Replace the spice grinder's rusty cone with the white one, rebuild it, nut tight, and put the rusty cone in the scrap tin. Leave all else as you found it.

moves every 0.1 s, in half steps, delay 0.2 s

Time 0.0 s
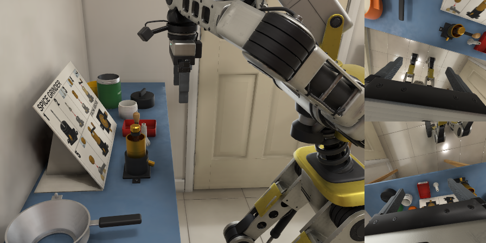C526 R506580523500600500511500401110e563529567 L500573435500600500488500599110e536530373

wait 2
R500498502500502500500
R500498506498508502500
R498496508496512504500
R498494512496516504500
R498492516496522504500
R499492518494526504500e520508509
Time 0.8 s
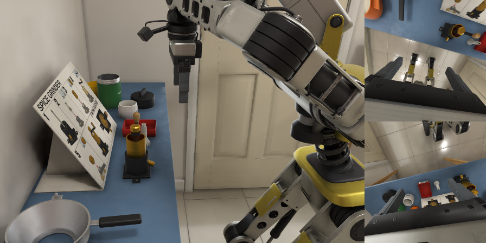C526 R506580524498600498505498400110e564530568 L500573435500600500488500599110e536530373

R499492520490530506500e524510511
R499490520488534506500
R499490522488538506500
R499492524486540504500
R499492524484542504500e527526517
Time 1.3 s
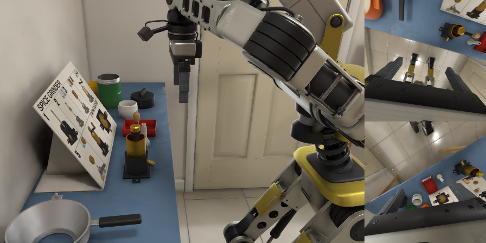C526 R505577529491599491477489403110e570534571 L500573435500600500488500599110e536530373

R497492522482546505500e527528517
R497492520478548505500e525534517
R495496518476548503500e521538517
R494498516474548501500e515544518
R492498510472548499500e508546516
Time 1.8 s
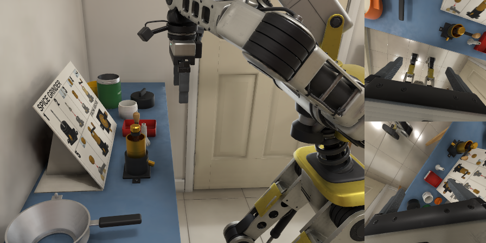C526 R504575535481596479440472425110e577542576 L500573435500600500488500599110e536530373

R490496506470546497500e502548514
R488496500468546495500e496548512
R486498494468544491500e490546510
R482498489468542489500e484546508
R479494483468540489500e476542505
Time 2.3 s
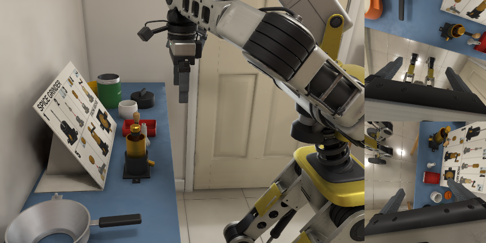C526 R502574537471588463415459468110e579555581 L500573435500600500488500599110e536530373

R479494475468536487500e472542505
R479500467469532483500e464538501
R479510455475524479500e456532497
R482526445481514475500e448530494
R486534434487508472500e444520490 Le500498502
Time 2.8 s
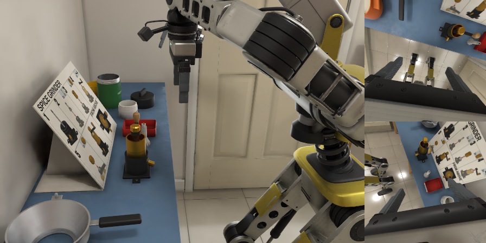C526 R496573530468580449406468510110e572566582 L500573435500600500488500599110e536530373

R492536432493504474500e442512486
R496534424499502474500e437502482 Le502500500
R498534426503500474500e441492480 Le502498500
R502528436507502478500e447486478
R504526444511502480500e451482475
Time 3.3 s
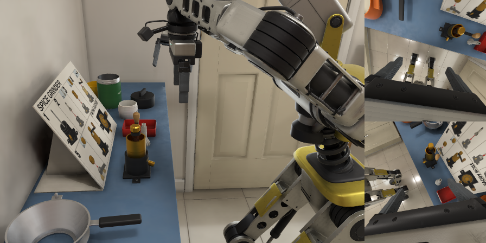C526 R493582512484582445402493517110e557571578 L500573435500600500488500599110e537530373

R506526450515504482500e455472475
R507524456518506483500e459468475
R509520464520506485500e463466475
R509520472522508489500e467462473
R507518480524508491500e473460475
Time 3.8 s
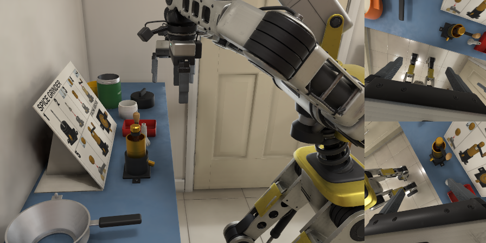C526 R495589498498590457403509521110e544565572 L500573435500600500488500599110e537530373

R506516486524510493500e477460475
R504514494522512495500e483460476
R502512500522512497500e489460480
R502510504520512497500e491462480
R502508506520510499500e493464480
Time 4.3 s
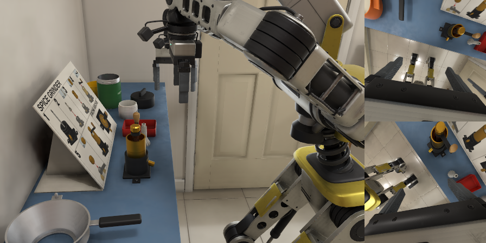C526 R497594494502597477406510533110e537554565 L500573435500600500488500599110e537530373

R500506508518510499500e495468482
R498504508516510500500e498470484
R498504510514510502500e500476488
R500502510510508502500e502480490
R500500508508506502500e502484492
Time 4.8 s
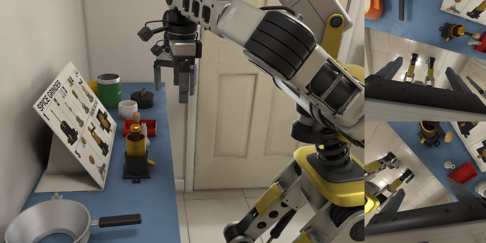C526 R497596496501600494410504543110e535545560 L500573435500600500488500599110e537530373

R500500504506504502500e500490494
R500500502504502500500
R500500502502502500500
hold
hold
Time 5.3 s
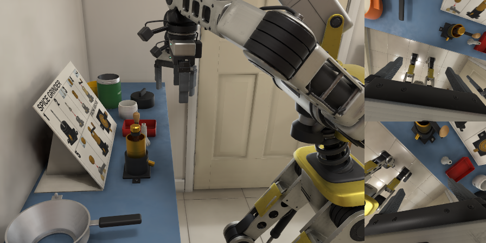C526 R497596497500600500412500547110e535541559 L500573435500600500488500599110e537530373

hold
B508500503
B522500510
B535501516
B539501518
B531500514
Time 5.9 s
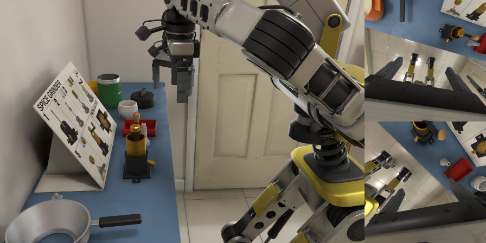C526 R493596496499600500412500547110e530541557 L498573433499600500487500599110e534530372

B515500507
R504498502
hold
hold
hold
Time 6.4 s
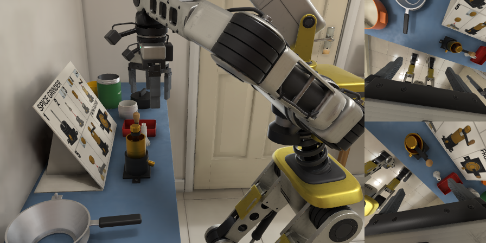C526 R478596490500600500410500543110e513541553 L485573427500600500483500599110e524530368

hold
hold
R491506476500522500460 L512500484
R482514451500548500460 L527500463
R474520425500572500460 L542500439
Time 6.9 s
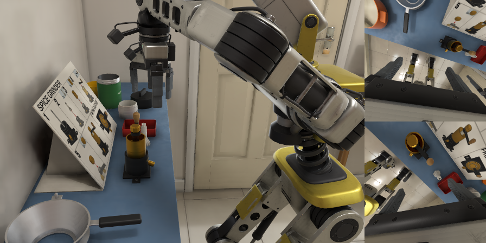C526 R478596489500600500411500545109e514541553 L486573427500600500483500599110e525530368

R469522411500586500480e455474415 L554500424
R469522415500582500500e461476413 L562500418
R476518429500568502500 L563500414
R485514452500548502500 L563500414e570522426
R489508474498528500500 L563500414e574526432
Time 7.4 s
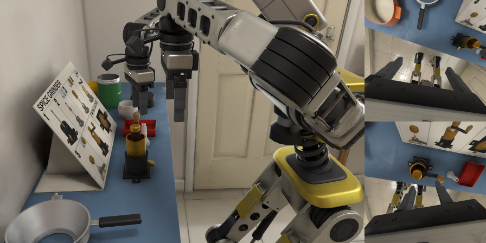C526 R471602469500600500459500591050e503536534 L499573408499600500483500599110e535532351

R496502490498512500500 L563500414e578532436
L563498414
R500500498 L561498414
L558500420
L544500441
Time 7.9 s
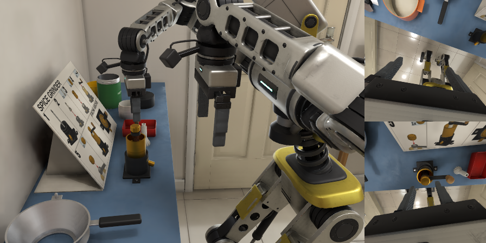C526 R469603464500600500477500597050e501535527 L514573387499600500483500599110e556540332

L531500461
R500500502 L515500480
hold
hold
hold
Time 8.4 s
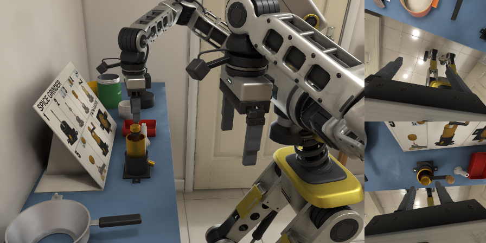C526 R469603464500600500477500597050e501535527 L525573373500600500483500599110e569550324

R498518500
R496536502
R498546502
R500542500
R500532500
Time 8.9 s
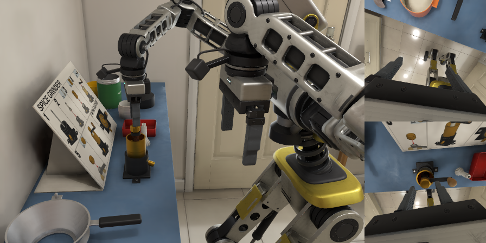C526 R468608464500600500476500597050e500537527 L525573373500600500483500599110e569550325

R498518500
R500508500
hold
hold
R500500500500500500460
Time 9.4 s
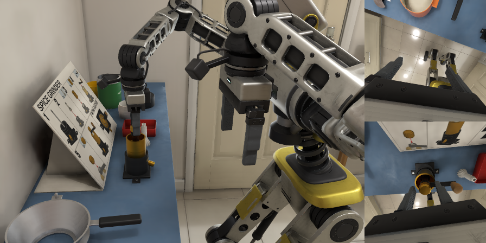C526 R468614464500600500476500597050e498540527 L525573373500600500483500599110e569549325

R500500500500500500460
R500500500500500500460
R500500500500500500490
R500500500500500500490
R500500500500500500490
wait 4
R500500500500452500500
R500500500500406500500
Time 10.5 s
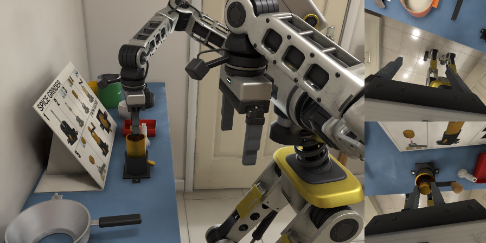C526 R468614464500600500476500597029e498540527 L525573373500600500483500599110e569549325

R500500500500388500500e496514506
R500500500500386500500
R500500500500386500500
R500500500500388500500
R500500500500388500500e496514504
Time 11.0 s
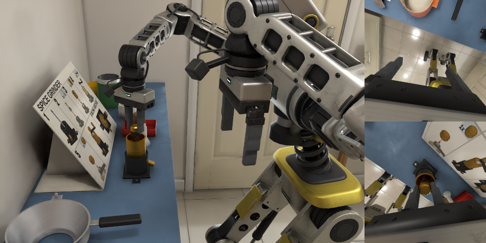C526 R468614464500600500410500544029e497543528 L525573373500600500483500599110e569550325

R500500500500386500500
R500500500500386500500
R500500500500386500500
R500500500500386500500e496510500
R500500500500386500500
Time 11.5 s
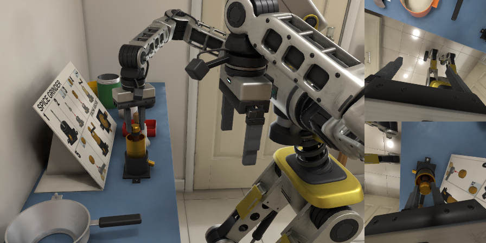C526 R468614464500600500418500443029e496548530 L525573373500600500483500599110e569550325

R500500500500388500500
R500500500500388500500
R500500500500386500500e498510502
R500500500500386500500
R500500500500386500500
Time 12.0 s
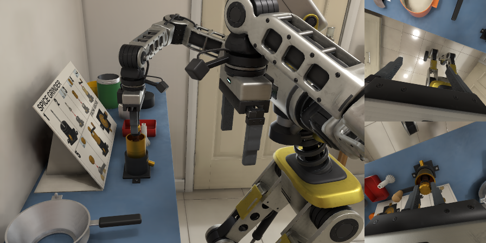C526 R468614464500600500510500401029e495552531 L525573373500600500483500599110e569549325

R500500500500394500500
R500500500500434500500
hold
R500500502500496500500
hold
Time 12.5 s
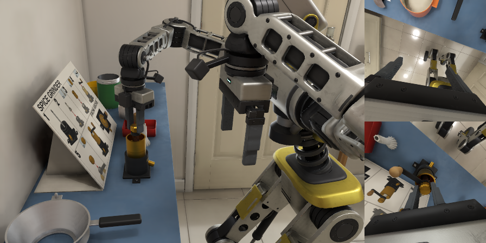C526 R468614464500600500580500440029e494555531 L525573373500600500483500599110e569550325

hold
R500500500500502500510
R500500500500502500508
R500500500500500500500
hold
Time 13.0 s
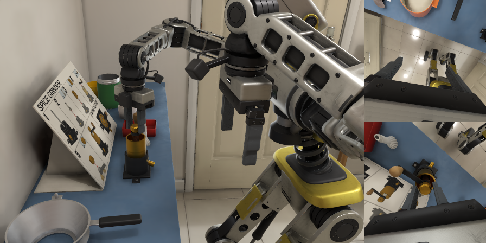C526 R468614464500600500580500440039e494555531 L525573373500600500483500599110e569549325

R500500500500508500500e502492500
R500500500500548500500e502488498
R502500500500590500500
R500500500500608500500
R500500500500612500500e502486494
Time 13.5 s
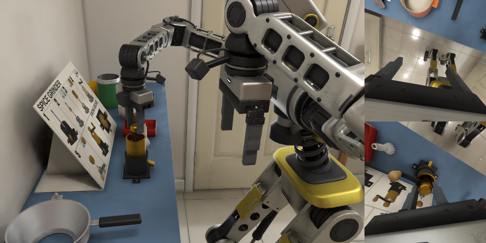C526 R468614464500600500563500423037e494554531 L525573373500600500483500599110e569549325

R500500500500614500500
R500500500500614500500
R500500500500614500500e504486498
R500500500500614500500
R500500500500614500500
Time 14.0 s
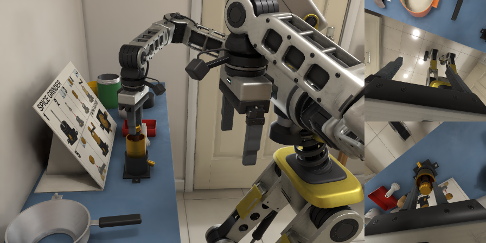C526 R468614464500600500464500407037e495551530 L525573373500600500483500599110e569550325

R500500500500612502500e504482496
R500500500500612502500
R500500500500614500500
R500500500498614500500e506484496
R500500500500614500500
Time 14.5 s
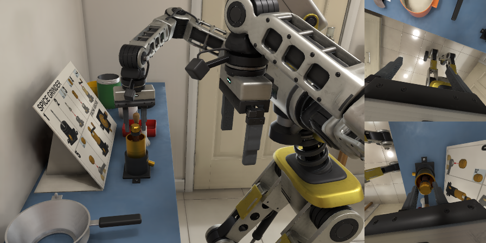C526 R468614464500600500403500476037e496547529 L525573373500600500483500599110e569549325

R500498500500614500500
R500500500500612500500e506480494
R500500500500612500500
R500500500500614500500
R500500500500614502500
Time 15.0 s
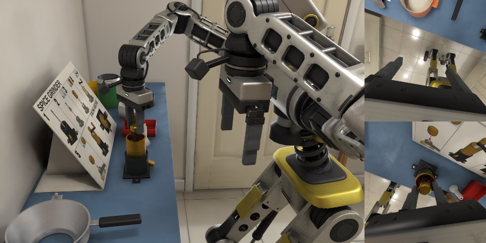C526 R468614464500600500441500580037e497542528 L525573373500600500483500599110e568550325

R500500500500612500500e510474488
R500500500500612500500
R500498500500614500500
R500500500500614500500e502492496
R500500500500606500463
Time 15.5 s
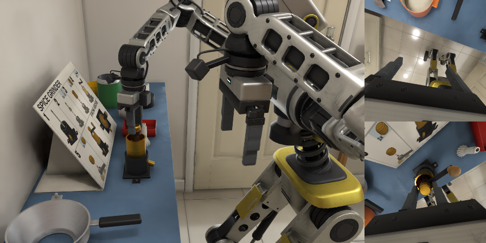C526 R468614464500600500542500591037e499536525 L525573373500600500483500599110e569550325

R500500500500566500500
R500500500500524500500
hold
R500500500500492500500
R502500500500450500500
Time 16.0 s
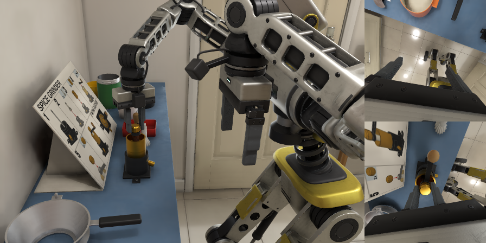C526 R468614464500600500587500549029e500534524 L525573373500600500483500599110e569549325

R502500500500408500500
R502500500500388500500
R502500500500384500500
R502500500500384500500
R502500500500384500500
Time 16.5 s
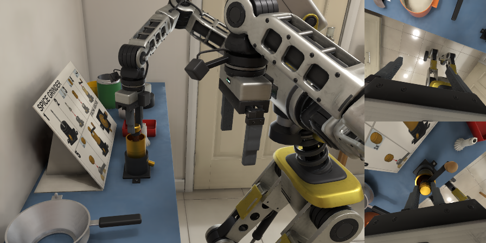C526 R468614464500600500537500593029e499538526 L525573373500600500483500599110e569549325

R502500500500384500500e496516508
R502500500502384500500
R502500502502384500500
R502500502500384500500
R502500502500386500500
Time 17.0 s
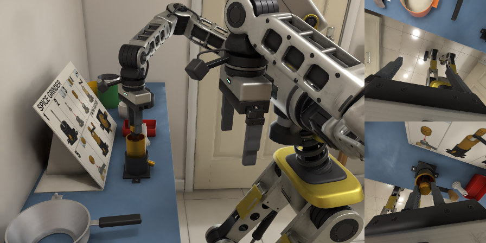C526 R468614464500600500435500576029e497544528 L525573373500600500483500599110e569550325

R500500502502386500500e496512502
R500500502502384500500
R500500502502384500500
R500500502500384500500
R500500502500384500500e498510502
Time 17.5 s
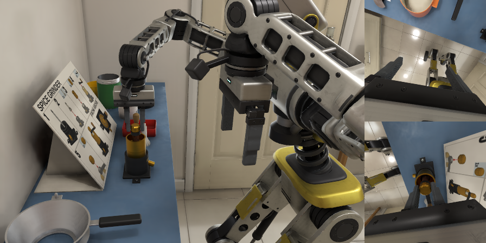C526 R468614464500600500402500478029e496548530 L525573373500600500483500599110e569549325

R500500502500386500500
R500500502502386500500
R500500502502384500500
R500500502500384500500e498508500
R500500500500384500500
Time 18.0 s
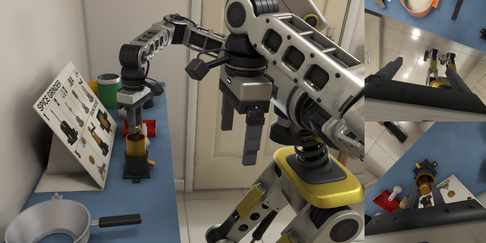C526 R468614464500600500463500407029e495552531 L525573373500600500483500599110e569550325

R500500500502386500500
R500500500502386500500
R500500500502392500500
R500500500502432500500e500498500
R500500500500476500500
